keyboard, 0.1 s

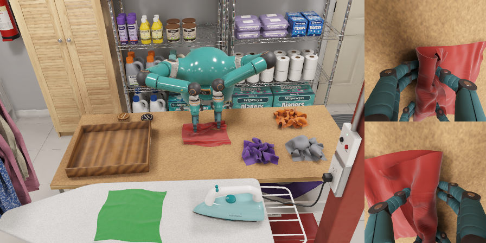R 15 1081 1463, -1 100 -5, 5 5 100, 54, tips 0 -38 146, 12 34 147, -12 33 147. L 146 1073 1462, 0 99 -14, -4 -14 -99, 25, tips 0 25 144, 12 -18 146, -12 -16 147. Base. Camera 1102, -3 58 81, 100 5 0

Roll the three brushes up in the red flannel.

R> a1 w1 x19 index 0 -1 0 middle 0 -1 0 L> x15
